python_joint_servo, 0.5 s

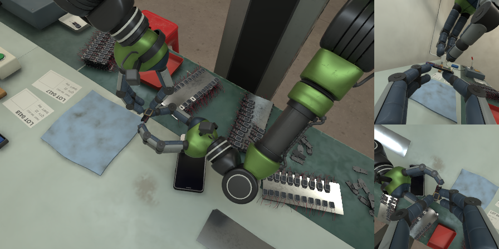R joints -11 -6 112 46 -109 76, 402 -64 205, 14 15 -98, 59 -81 -4, 10, tips 0 -14 145, 12 13 146, -12 13 146. L joints -8 7 41 93 -104 -40, 412 -55 156, 39 -91 14, -92 -37 14, 21, tips 0 20 146, 12 -19 147, -12 -19 147. Torso joints 747. Camera 637 151 621, -49 -25 -84, -56 82 9
right.servo_j([-0.198, -0.106, 1.957, 0.799, -1.911, 1.327])
right.gripper.move(0.010)
right.move_thumb(0.000, -0.014, 0.145)
right.move_index(0.012, 0.013, 0.146)
right.move_middle(-0.012, 0.013, 0.146)
left.servo_j([-0.147, 0.125, 0.709, 1.618, -1.820, -0.696])
left.gripper.move(0.021)
left.move_thumb(0.000, 0.020, 0.146)
left.move_index(0.012, -0.019, 0.147)
left.move_middle(-0.012, -0.019, 0.147)
torso.move(0.747)

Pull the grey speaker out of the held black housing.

right.servo_j([-0.188, -0.115, 1.941, 0.799, -1.919, 1.229])
right.gripper.move(0.012)
right.move_thumb(0.000, -0.015, 0.146)
right.move_index(0.012, 0.014, 0.146)
right.move_middle(-0.012, 0.014, 0.146)
left.move_index(0.012, -0.018, 0.147)
left.move_middle(-0.012, -0.018, 0.146)
